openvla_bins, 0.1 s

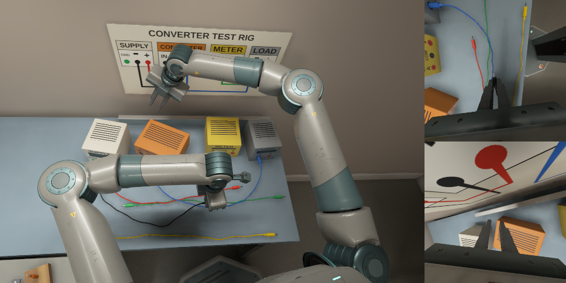R -206 -135 948, -45 37 81, 82 53 22, 23. L -12 198 855, -10 51 85, 23 85 -48, 10. Base. Camera 931, 10 -51 -85

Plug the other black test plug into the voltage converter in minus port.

128 128 128 128 128 128 46 113 120 129 129 121 116 1 128 128 128
